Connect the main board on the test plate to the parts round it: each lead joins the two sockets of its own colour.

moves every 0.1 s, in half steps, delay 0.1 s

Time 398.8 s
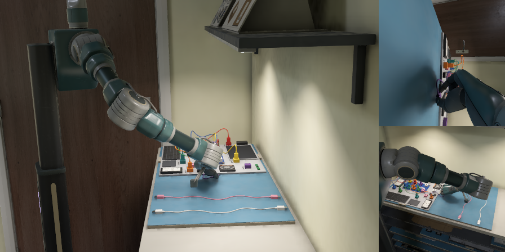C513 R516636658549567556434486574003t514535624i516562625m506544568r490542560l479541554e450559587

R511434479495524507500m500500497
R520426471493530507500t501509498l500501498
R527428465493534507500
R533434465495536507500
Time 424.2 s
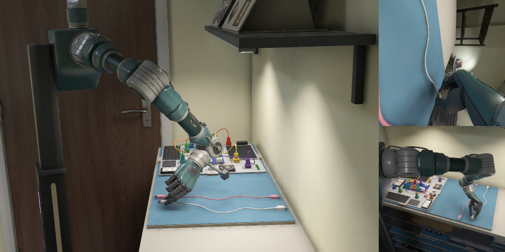C513 R478632595427568503498502400004t515533624i516560626m507544565r490542558l478541553e465538588

R525422569501470477500t501509498i502490497m500501498l500501499
R525430569503470479500t501511497i502489496r499501499
R523436568504470478500t501513496i502487495
R523440568505470479500t502515495i502486495
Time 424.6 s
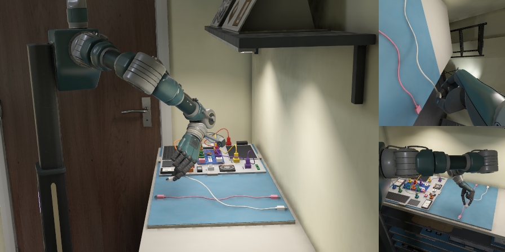C513 R484617608439579490518501402004t515533624i516559626m507545564r490542557l478542552e463533586

R522444566507470478500t502517494i503484494
R521448565508470479500t501515495i502486495r500500499l500500499
R521452565510470481500t501512496i501488496
R522458564510470481500t501507498i501493498e515488511
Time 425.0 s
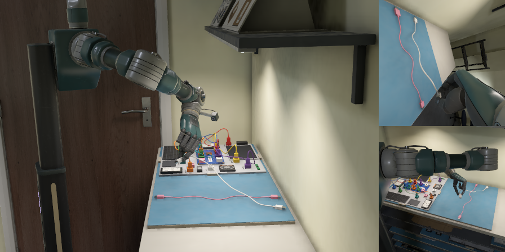C513 R490605621456588482539501408003t515534624i516559625m507545563r490543556l478542551e465531587

R523462565511470479500l501500500
R523464565512468481500i501492498
R522468566514468482500r500500501l501500501
R523472565517470482500
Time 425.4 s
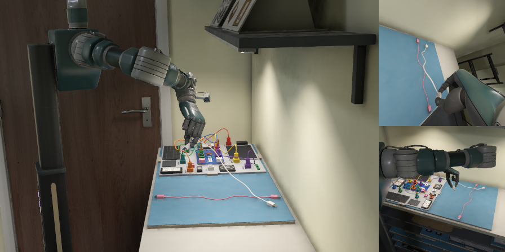C513 R496598634473594481559500419004t515533624i516560626m507545563r490543556l478542551e468529589

R525478566517470482500
R525480566518470484500
R526484568518470484500
R526490568518470487500
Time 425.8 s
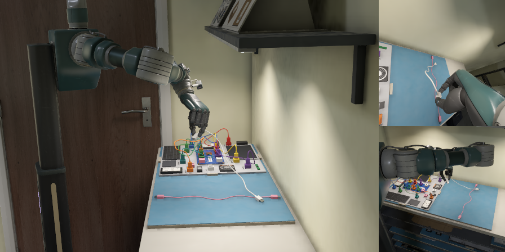C513 R502593648489599488575501434004t515533624i515560626m507545563r490543557l478542552e471529592

R527494569519470488500
R527498569521470487500
R527498569522468488500t501509498i502490497
R529500571520468490500t501511497i502488496r500500499e505498503
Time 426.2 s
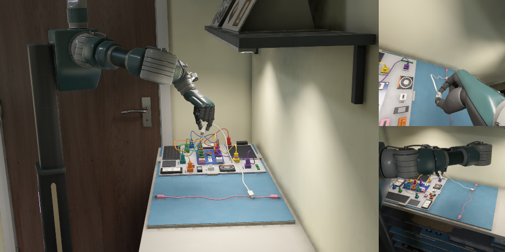C513 R509591663499600500588500452004t515533624i515560626m507545563r490543557l478542552e473530594

R533500573522470491500t501512496i502486495l500500499
R534500577523470493500t501514495i502485494
R534504577523470493500t502516495i503484494
R533520573524470494500t502517494i503483493r500501500
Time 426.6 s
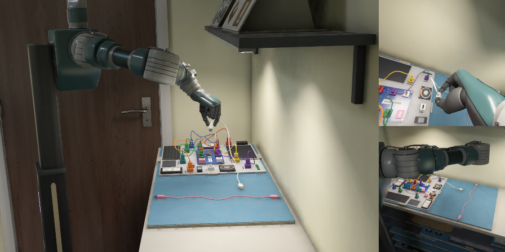C513 R516591679504599516596501473004t515533624i516559625m507545563r490543556l478542551e476530597

R529548565524470497500i503484494
R523572549521472497500
R514586530517478498500e500530508
R505586514511486498500e500528508
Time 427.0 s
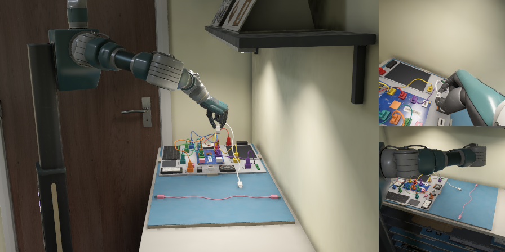C513 R523600693502595532600500494003t515534624i516559625m507545563r490543556l478542551e477535600

R501574507507494499500
R496558504503498500500
R496542501t501511497i501488496
R497524500t501507498i501493498
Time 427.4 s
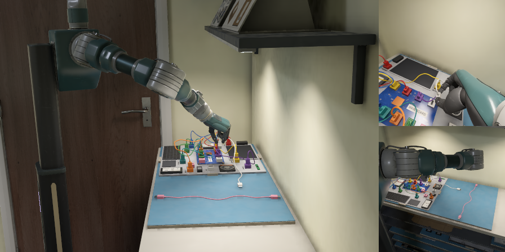C513 R524615695500593538600500501003t515534624i516559625m507545563r490543556l478542551e478541603

R497510500
Rl500500501
hold
hold
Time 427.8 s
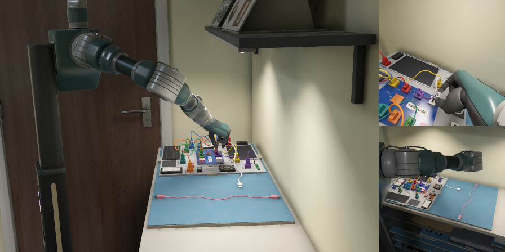C513 R524618695500593538600500501004t516533624i516560626m507545563r490543556l478542551e477543603

R495502507
R494504514500502497500
R492512518500504497500
R492520518502506496500
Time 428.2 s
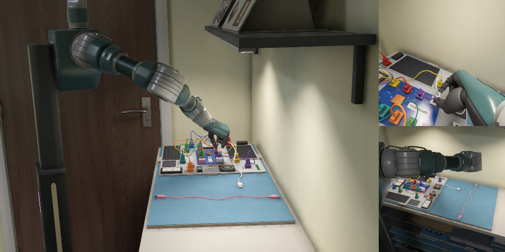C513 R524619697501593538600499500004t516533624i516560626m507545563r490543556l478542551e478544604

R492522512
R494518508
R501510510501502499500
R509502516
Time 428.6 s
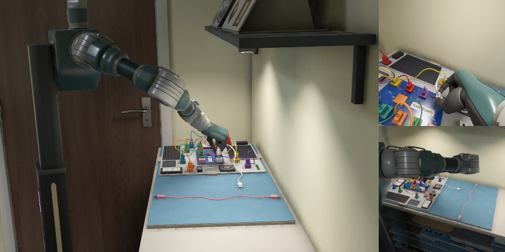C513 R523624699503592538600498498004t516533624i516560626m507545563r490543556l478542551e478548607

R513498521
R516498524
R513500521
R511498515e511496515
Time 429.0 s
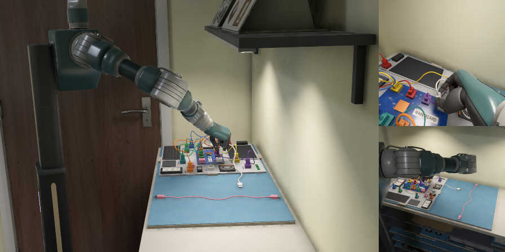C513 R527624703503592539600498497004t516533624i516560626m507545563r490543556l478542551e480549610

R501492501499500499500
R491488487
R484486476
R486486472
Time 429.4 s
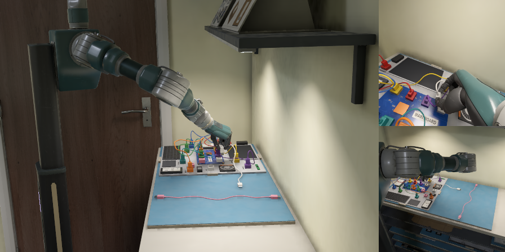C513 R527622702504592538600497497004t516533624i516560626m507545563r490543556l478542551e481548611

R487486471
R487488474
R488490478
R489492485
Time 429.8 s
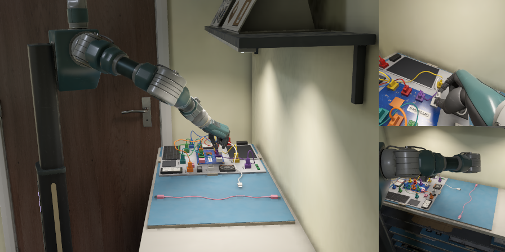C513 R524620697504592538600497497004t516533624i516560626m507545563r490543556l478542551e478546605

R495494494
hold
hold
R497500500
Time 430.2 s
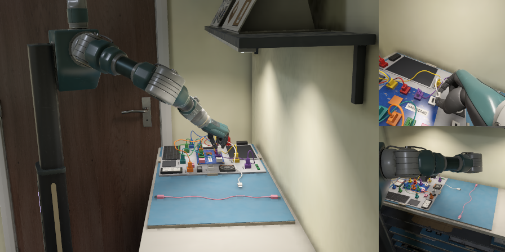C513 R524619695504592538600497497004t516533624i516560626m507545563r490543556l478542551e477545603

hold
hold
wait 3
R495500507
R495504515
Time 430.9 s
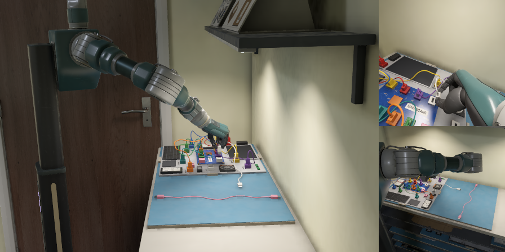C513 R524619695504592538600497497004t516533624i516560626m507545563r490543556l478542551e477545603

R496508520
R497510521500502500500
R496514517t502508498i500492497m500500501r500499500
R497516511
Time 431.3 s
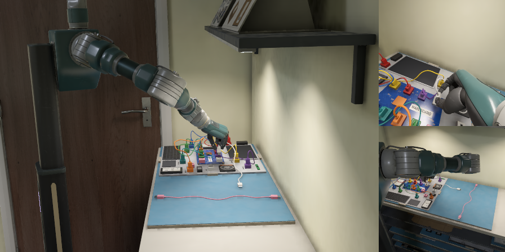C513 R524621699504592538600497496004t516533624i516560626m507545563r490543556l478542551e478547606

R495512507
R497508503
R499506501
R499506501
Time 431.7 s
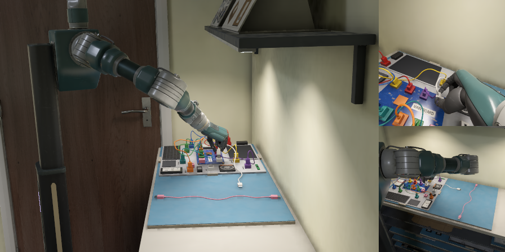C513 R523624700504592538600497496004t517533624i516560625m507545564r490542556l478542552e478549608

hold
R496502501
hold
R497502500
